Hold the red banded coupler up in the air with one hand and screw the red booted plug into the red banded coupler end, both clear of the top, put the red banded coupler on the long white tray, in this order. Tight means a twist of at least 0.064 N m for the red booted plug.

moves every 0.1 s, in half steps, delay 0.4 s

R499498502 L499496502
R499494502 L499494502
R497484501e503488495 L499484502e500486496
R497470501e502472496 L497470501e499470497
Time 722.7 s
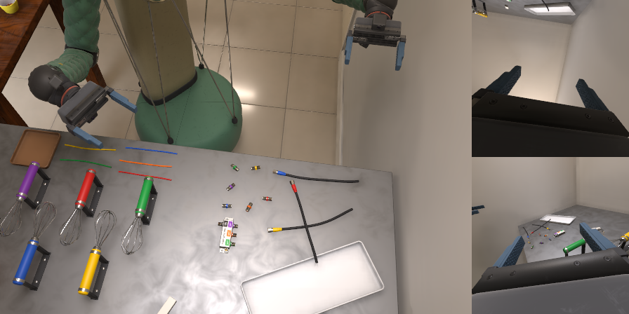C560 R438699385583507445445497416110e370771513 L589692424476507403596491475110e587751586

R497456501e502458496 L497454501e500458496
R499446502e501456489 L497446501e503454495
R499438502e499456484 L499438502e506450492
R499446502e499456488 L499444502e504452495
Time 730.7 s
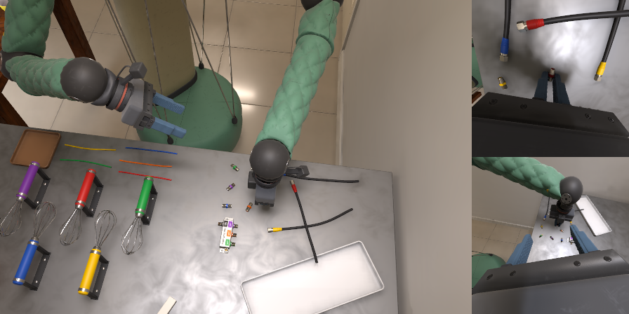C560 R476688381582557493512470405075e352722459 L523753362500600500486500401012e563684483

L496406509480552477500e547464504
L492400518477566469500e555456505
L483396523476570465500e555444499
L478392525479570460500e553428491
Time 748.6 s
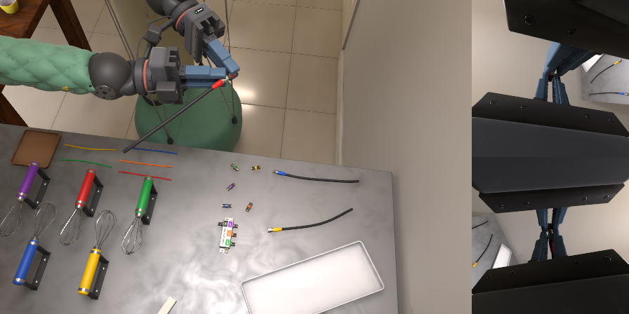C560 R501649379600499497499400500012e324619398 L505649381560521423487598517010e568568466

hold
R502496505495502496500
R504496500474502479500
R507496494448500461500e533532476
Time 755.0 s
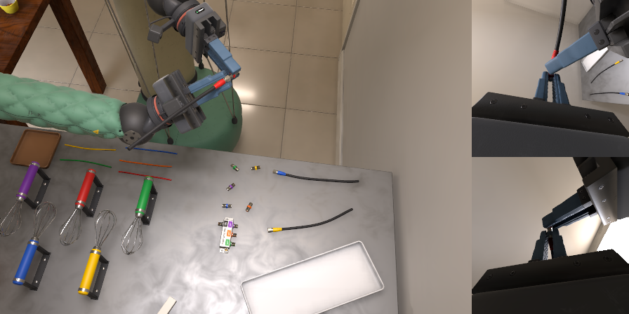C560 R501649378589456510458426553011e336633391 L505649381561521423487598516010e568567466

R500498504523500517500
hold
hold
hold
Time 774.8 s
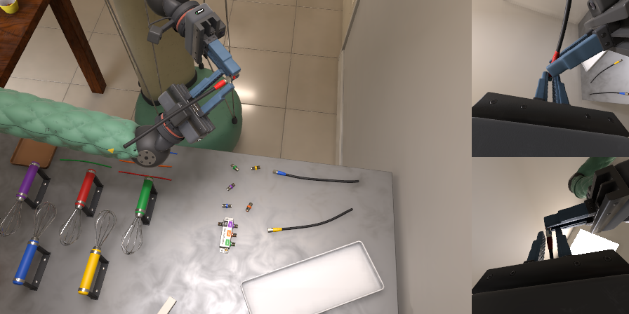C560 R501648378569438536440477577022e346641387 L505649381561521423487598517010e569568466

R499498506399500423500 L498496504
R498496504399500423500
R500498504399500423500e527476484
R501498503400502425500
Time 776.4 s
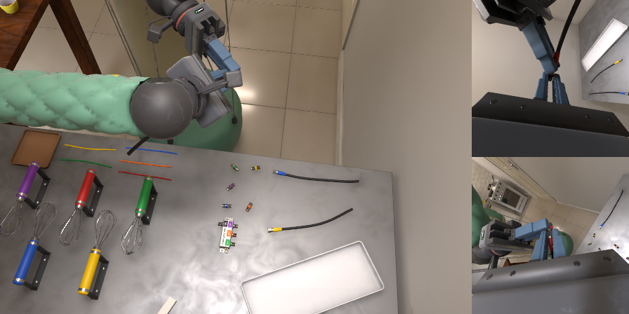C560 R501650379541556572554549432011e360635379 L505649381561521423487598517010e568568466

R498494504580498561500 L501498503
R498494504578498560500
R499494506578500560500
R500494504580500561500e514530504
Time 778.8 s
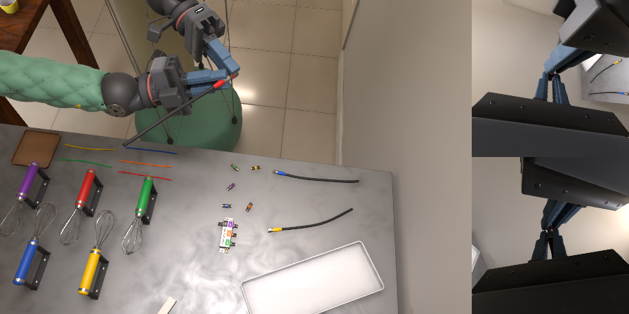C560 R501649378598482498483403520011e327624396 L505649381560521423487598517010e569568466

R501494507 L500496504498500499520
hold
hold
hold
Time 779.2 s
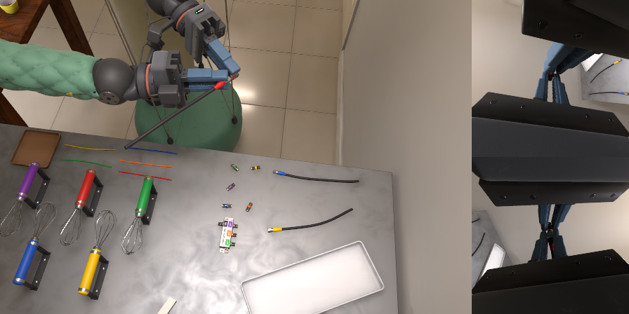C560 R502649378600494496494400505012e326621397 L505649381560521423487598517010e569568466

L498496508500500500506
L484490526e466470493
L466484546e431430492
L452480562e425430492
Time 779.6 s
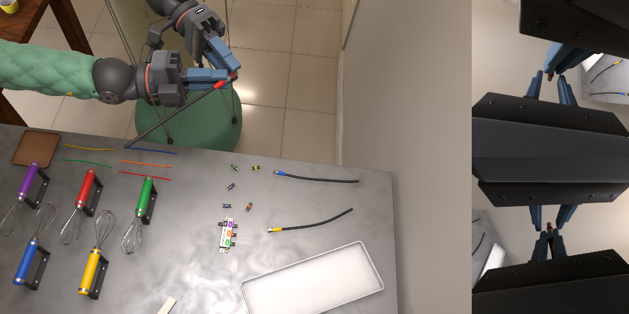C560 R501649378600494497494400506012e326621397 L505649381561521423487598516030e568568465

R494496504498500499490 L453480564
R482496492495500497500 L463484556
R472498479488500492500 L475490539
R474502475472502480500 L490494522
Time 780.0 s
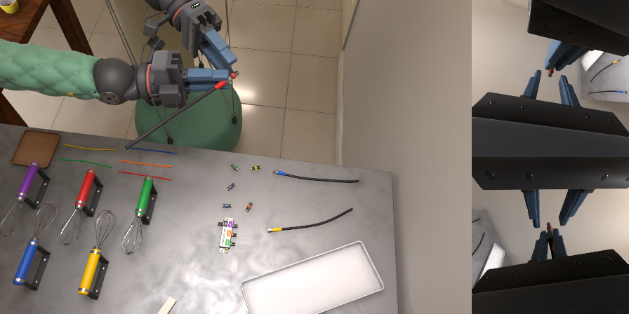C560 R502649378600494497494400506012e325621397 L502648385560521423487598516036e562560465

R484506477456502467500 L498496508
R499512478443502456500e545544468
R513518477436504453500
R523520478433504449500
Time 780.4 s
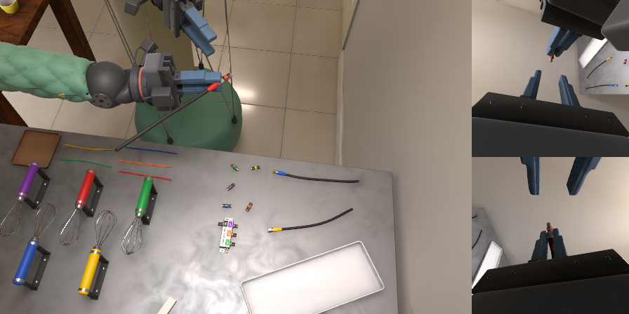C560 R498649376600491497492401510012e324620399 L493645396560521423487598516036e555554464

R526522481433504449500 L500496504
R529522485432504451500
R528524487432504451500
R529522485432504451500e608570462
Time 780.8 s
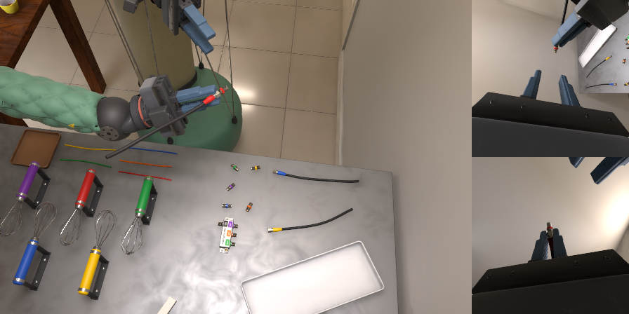C560 R497651371595468502470413539012e331627394 L493645396561521423487598517036e555554464

R531524481430504452500
R532524479431504453500
R533528482431504455500
R533528480429504454500
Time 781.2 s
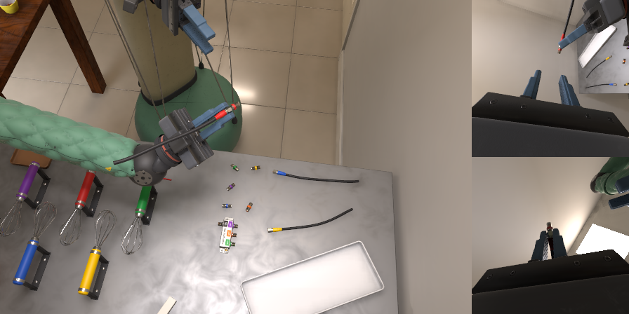C560 R502657366576440525446463575012e348643386 L493645396560521423487598517036e554554464

R534528478429504454500e621530476
R536528479431504455500e621518476
R538530480428504456500
R536530479430504457500
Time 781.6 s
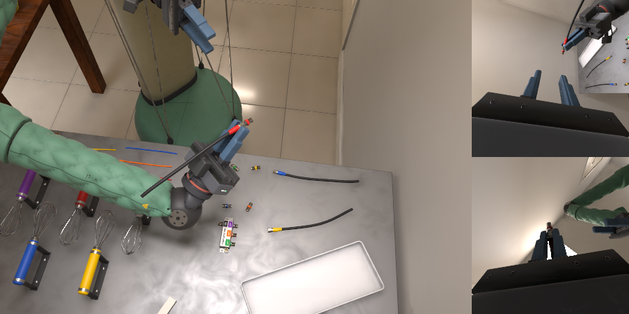C560 R509664361555437555445522581012e370654380 L493645396561521423487598517036e554554464

R534528478434504461500
R521516488460502477500
hold
hold
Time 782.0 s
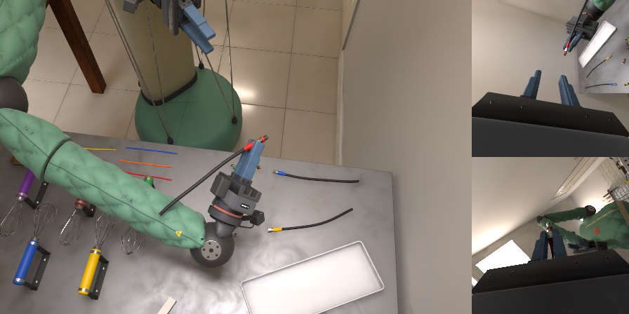C560 R516671356539456581464573558012e391658376 L493645396561521423487598517036e554554464

hold
R500498504
hold
L503498503
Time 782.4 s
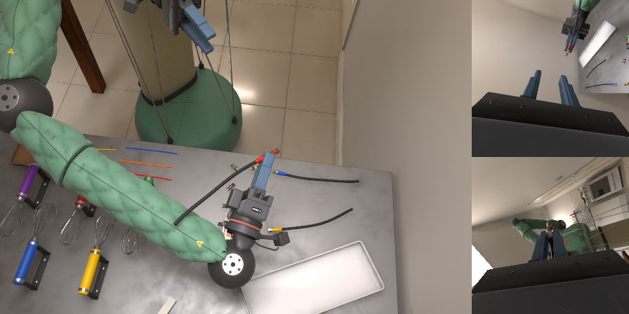C560 R521675352534476591481593532011e401657375 L493645396560521423487598517036e554554464

R502498505 L503498503
hold
R500496504
hold
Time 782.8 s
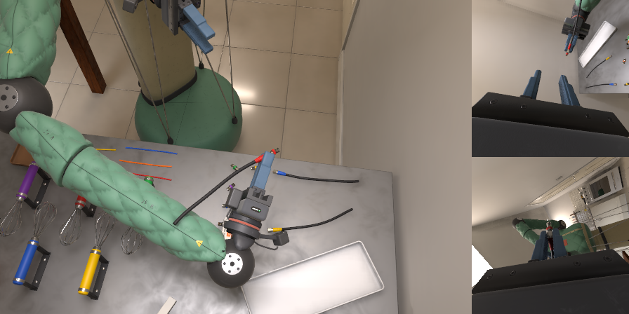C560 R521675353534476591480593532012e401657375 L493645396561521423487598517036e554554464

hold
R517512492471502482500
R534530478443504467500e575486490
R546538471426506459500e578478488
R545540468426506459500e561478491 L503498503
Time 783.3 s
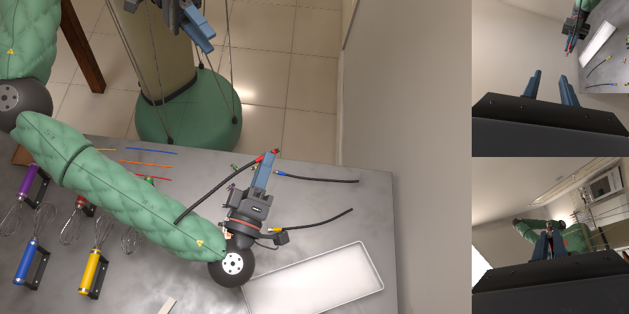C560 R521675353534476591480593532012e401657375 L493645396560521423487598517036e554554464

R545542468428506460500
R546542466427506462500
R552546464426508464500
R555548461426508464500
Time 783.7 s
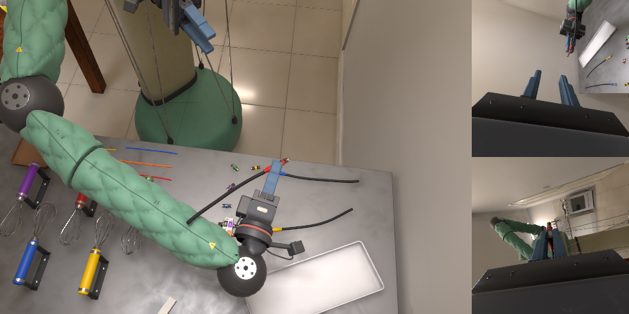C560 R526681349534498594499600502012e409654373 L493645396560521423487598517036e554554464

R562558456426508464500
R568562452427510467500
R575568447431510468500e541516508
R580572440432512471500
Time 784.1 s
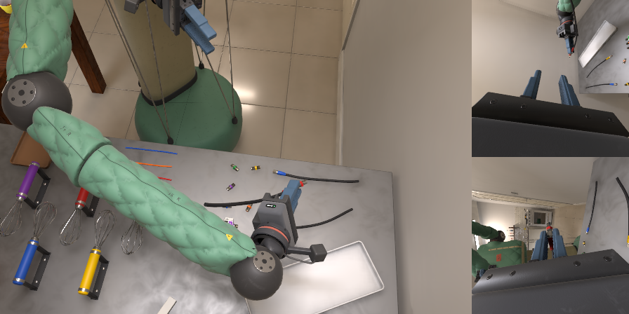C560 R536690341542534584525584453012e413651372 L494645396561521423487598517036e554554464

R586576438441512475500
R584580442452512480500
R575584447465512486500
R562592456475512493500
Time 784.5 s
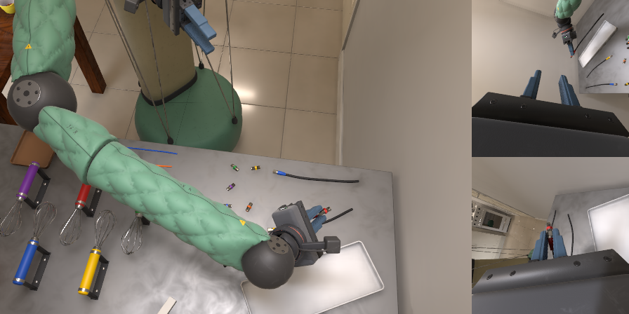C560 R550704331558558558539543418011e416652372 L494645396561521423487598517036e554554465

R540592475488510497500
R517584492
R501568503498504499500
R497552505
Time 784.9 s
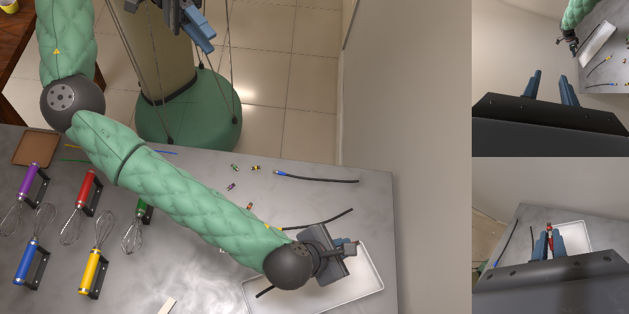C560 R567720318570564532537506407011e429658376 L494645396560521423487598517036e554554464

R498524504
L498496504
hold
R500494504
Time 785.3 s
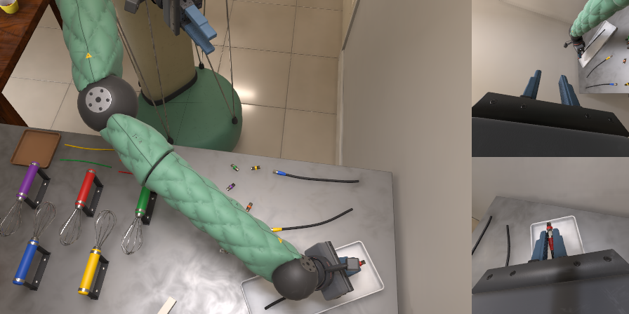C560 R573738314573564526533500406011e440666381 L494645396560521423487598517036e554554464

L500498504
hold
hold
hold
hold
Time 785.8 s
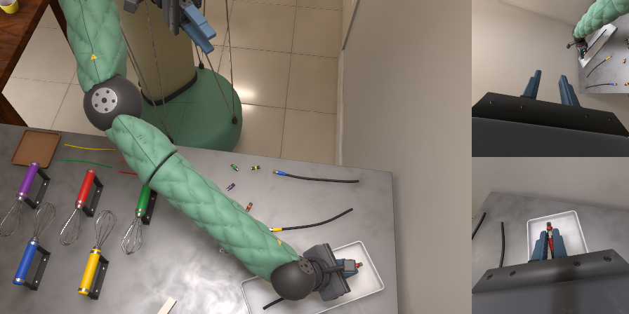C560 R573742314573564525532500405011e442668382 L494645396561521423487598517036e554554464

hold
L498496504
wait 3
R499508502498500508500
R499520502495500515500
R498526504493500519500
R495524502493500521500
R497518503494500517500
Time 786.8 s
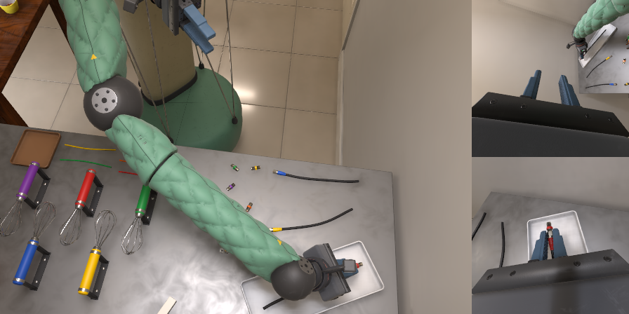C560 R573742314573564525532500405011e442668382 L493645396561521423487598517036e554554464

R497512501494500513500
hold
hold
hold
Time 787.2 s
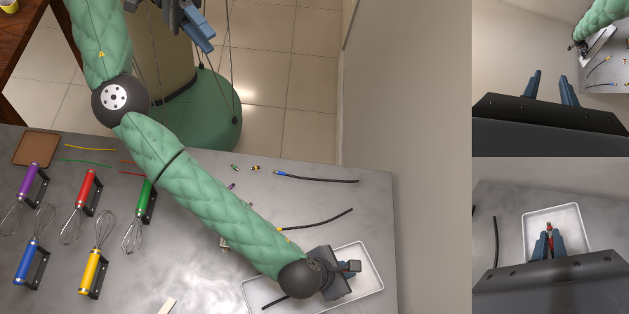C560 R572748314565573523532501405011e447666383 L493645396560521423487598517036e554554464

hold
R500494504500500500512
hold
hold
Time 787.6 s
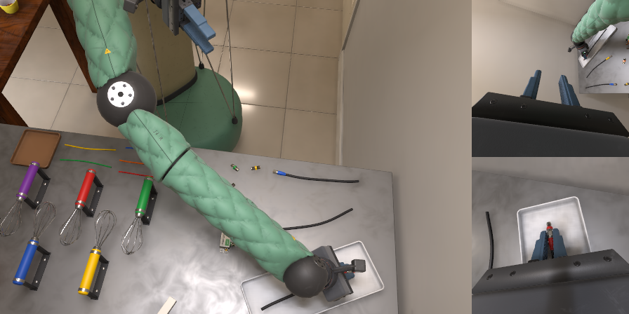C560 R572750313561577521533500405011e449665383 L493645396561521423487598517036e553554464

hold
R496482505500500500507
R498460504
R497434507500502500511
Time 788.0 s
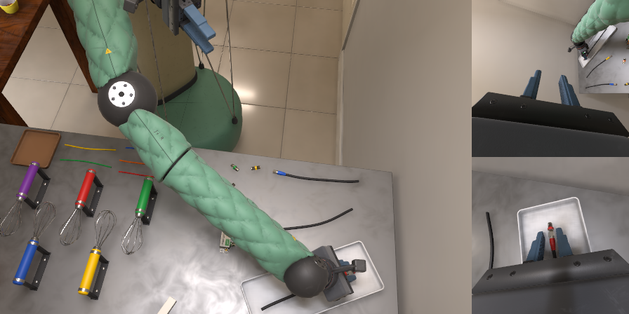C560 R572750314561577521533500405023e450665383 L493645396561521423487598517036e554554464

R493412519
R483404532500500500509
R478408547
R479426550
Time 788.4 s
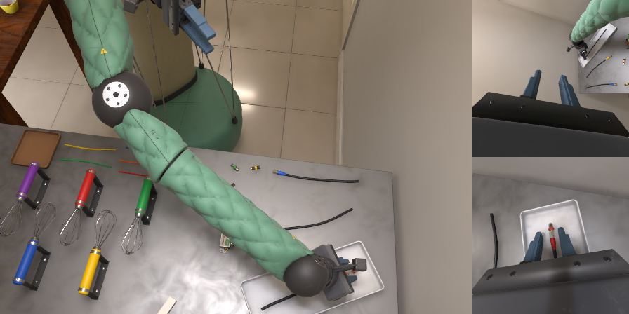C560 R572746313561577521532501405040e447664382 L493645396560521423487598517036e553554464

R483444543
R489462528500500500500
R493482515
hold
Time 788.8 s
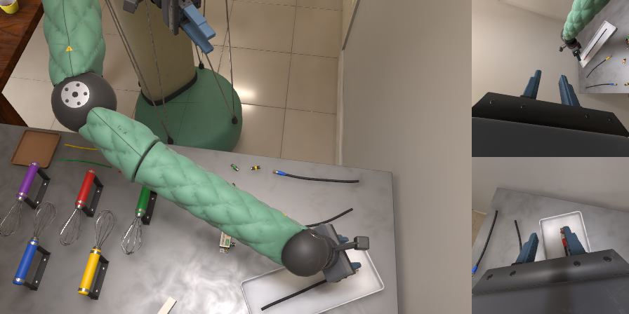C560 R569729320561577521532500405050e432656375 L493645396561521423487598516036e554554464

hold
hold
hold
hold
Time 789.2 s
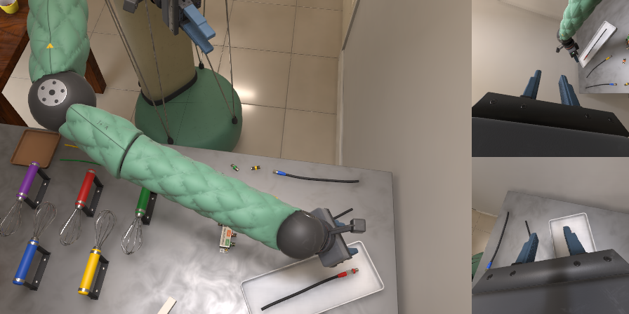C560 R567723325561577520532500405050e424653373 L493645396560521423487598517036e554554464

R501492503
R501492503
R501492503
hold
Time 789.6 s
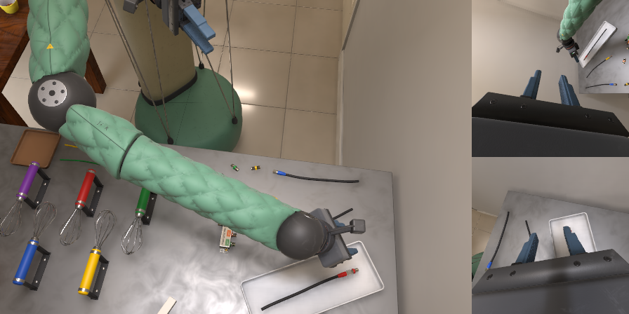C560 R566723325561577521532500405050e423653373 L493645396560521423487598517036e554554464

hold
hold
hold
hold
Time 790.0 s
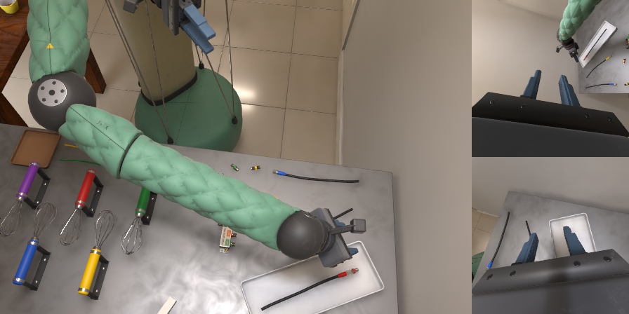C560 R567722325561577521532500405050e424652373 L493645396561521423487598517036e554554464

hold
hold
hold
hold
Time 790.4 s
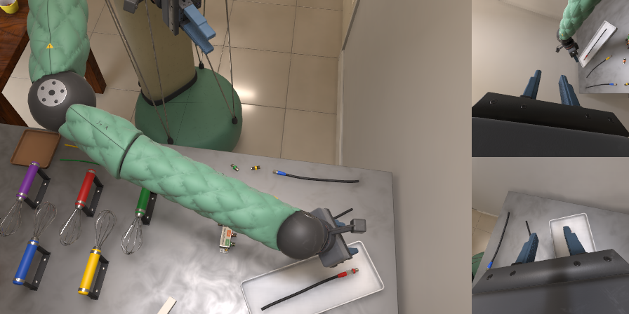C560 R567722325561577521532500405050e424652373 L493645396561521423487598517036e554554464

hold
hold
hold
hold
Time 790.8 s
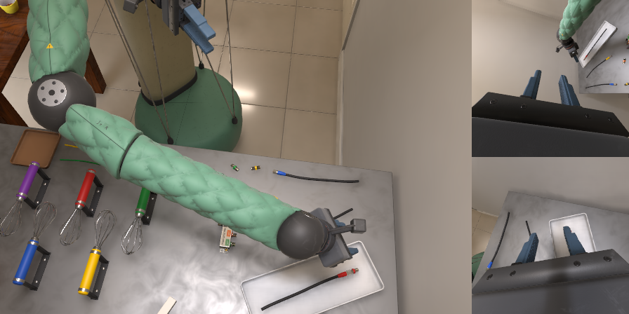C560 R567722325561577521532500405050e424652373 L493645396561521423487598517036e554554464

done
